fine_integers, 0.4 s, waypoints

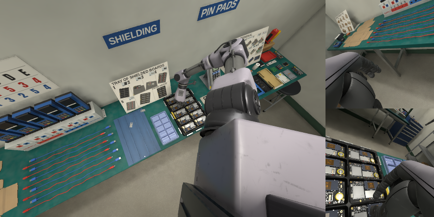R 137 -501 77, -1 -1 -100, -6 100 -1, 4, tips 15 33 124, 22 60 125, 5 44 74, -11 40 66, -27 38 60. L 299 360 194, 0 0 -100, -100 0 0, 96, tips 15 12 123, 26 -105 124, 5 -106 125, -16 -106 122, -40 -102 103. Base. Head -76 66. Camera 174 -58 900, 10 -40 -91, -97 -24 0
13713,-50077,7683,1014,-31332,142,406,1536,3303,12427,2162,6034,12541,500,4383,7386,-1131,4018,6616,-2702,3753,5977,29931,35968,19390,22224,-22203,-3,9600,1503,1202,12308,2592,-10545,12443,500,-10622,12529,-1612,-10634,12168,-3973,-10203,10318,0,0,0,-13261,11485

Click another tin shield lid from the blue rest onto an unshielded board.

20290,-45948,7732,-7371,-30529,93,434,1542,3290,12430,2192,6014,12566,500,4321,7344,-1153,4011,6580,-2737,3774,5932,29927,35952,19386,22219,-22202,3,9600,1500,1198,12309,2592,-10543,12444,500,-10620,12530,-1612,-10634,12168,-3972,-10202,10318,-14,20,0,-13250,11484
